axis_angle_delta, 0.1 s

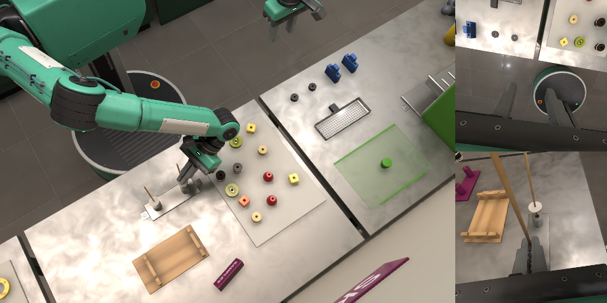R 615 -63 894, 6 -76 -64, -100 -8 0, 3. L 521 359 1124, 0 0 -100, -10 -100 0, 45. Base. Camera 956 -197 1936, -29 26 -92, 63 78 2

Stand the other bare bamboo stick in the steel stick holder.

right position: 0.0 0.0 -1.0; rotation: 0.10 0.98 -0.19 0.2; gripper: 0.0
left position: 0.0 0.0 0.0
base: 0.0 0.0 0.0
